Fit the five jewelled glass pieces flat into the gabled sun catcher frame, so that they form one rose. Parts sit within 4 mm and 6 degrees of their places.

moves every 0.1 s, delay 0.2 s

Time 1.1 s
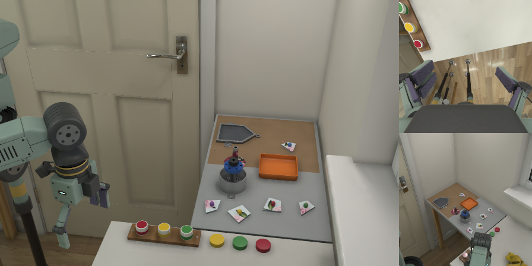C533 R436671424500600500464500407120e353626393

hold
B502502503
B507508510
B515517520
B522525530
B527532538
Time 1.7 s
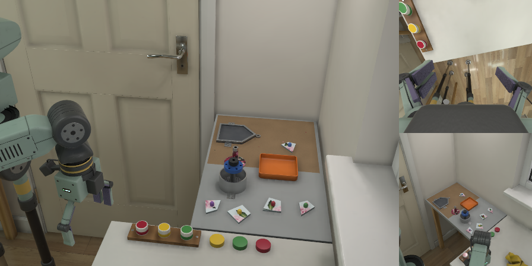C533 R444671431500600500468500405120e359626396

B530537543
B533540547
B533540548
B533540548
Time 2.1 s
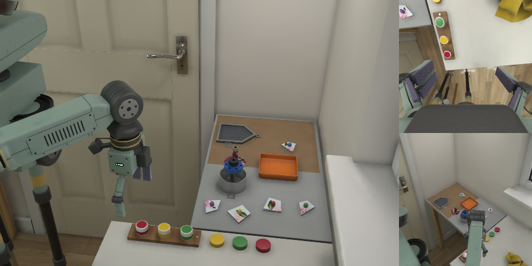C533 R469671458500600500481500402120e388626411

B529536543
B525531537
B521525530
B515517521
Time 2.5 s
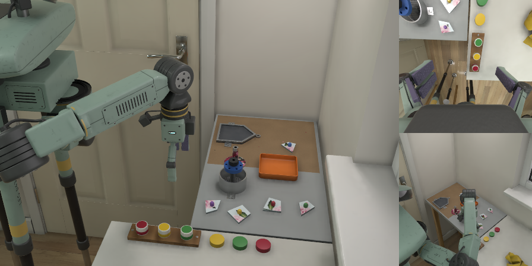C533 R488671486500600500493500400120e415626431

B507508510
hold
hold
hold
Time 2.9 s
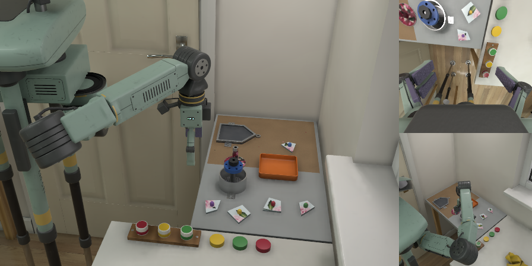C533 R492671493500600500495500400120e423626437

hold
hold
hold
R506502500500500500460
R515505500500500500460
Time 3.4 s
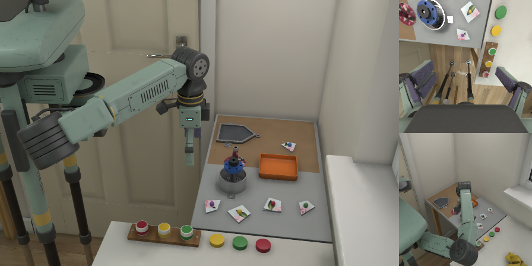C533 R492671493500600500495500400120e423626437

R529511500500502500460
R541515501500504500460
R551518501500505500460e542500508
R558520501500505499460e546501511
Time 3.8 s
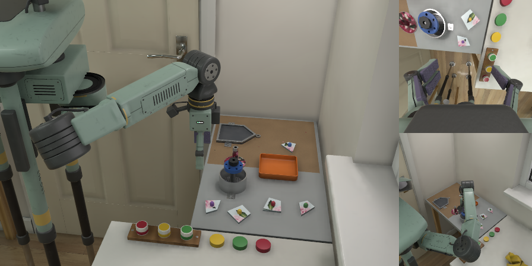C533 R503675493499600500493500400098e432627438

R559521500500505499460
R559522501500506499460
R559522501500506499467
R560522501499506498500
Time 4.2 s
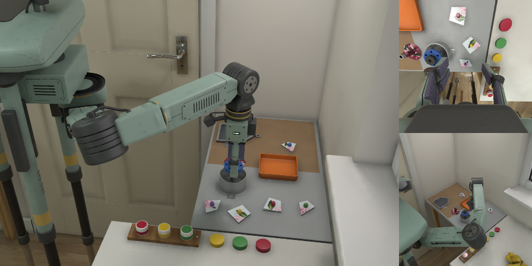C533 R527684493499600501485500401061e452629443

R559521501499506498500
R560522501500506499500
R557521500500506499500
R553521500499506499500
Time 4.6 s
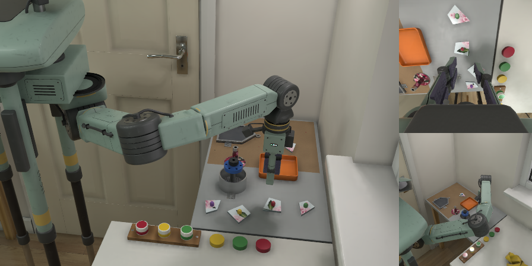C533 R555694494499600501475500403038e472635453

R543519500499504498500
R533517501
R521514500500501498500
R511510500
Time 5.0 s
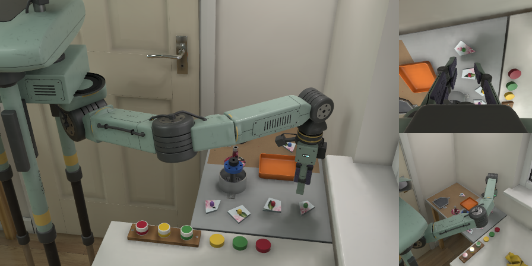C533 R572702494499600500470500405038e486642464

R505506500
hold
hold
hold
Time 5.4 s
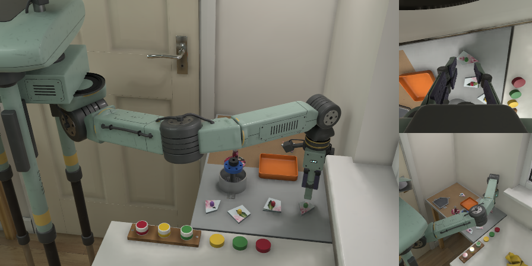C533 R574704494500600500470500405038e488644465

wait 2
R499507499500500500483
R498515499
R498523499
R499525499
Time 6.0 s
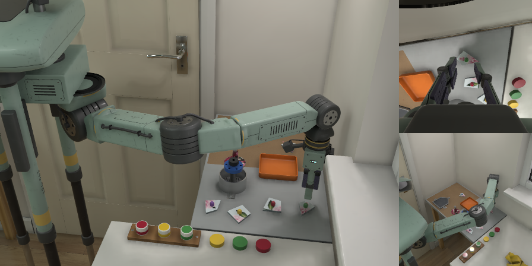C533 R573706494500600500470500405034e487645464

R499522499
R500513500
hold
R500502500
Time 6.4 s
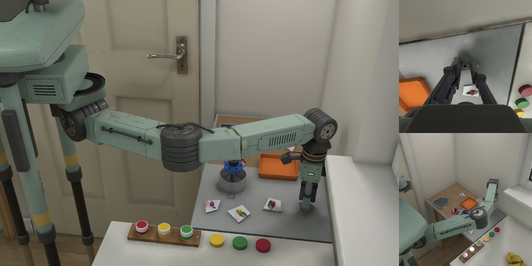C533 R573715493500600500470500405021e487650463

R500500500500500500486
hold
hold
hold
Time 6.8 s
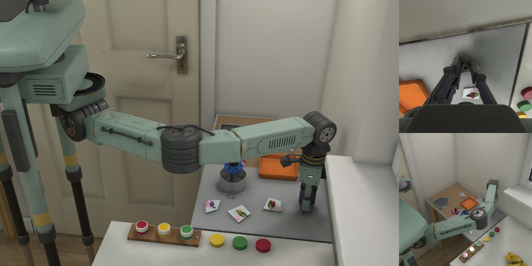C533 R573716493500600500470500405019e487650463

hold
hold
R500500500500500500496
R500496500
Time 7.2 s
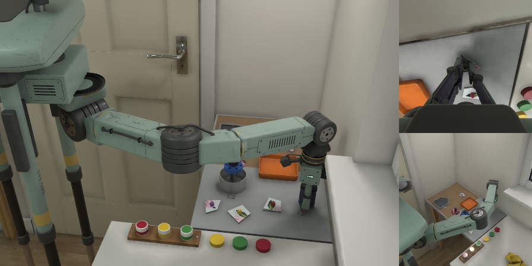C533 R573715493500600500470500405011e487650463

R500491500
R500483500
R500478500
R500478500
